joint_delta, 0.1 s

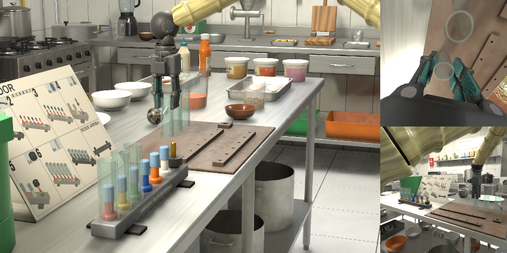R joints 142 50 16 90 -56 -65 -56, 747 -562 996, -1 0 -100, -92 39 1, 37. Torso joints 624. Base. Camera 803 1325 1388, -6 -97 -24, -100 7 -1

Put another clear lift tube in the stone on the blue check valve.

R507499499499503494499463 B500500500
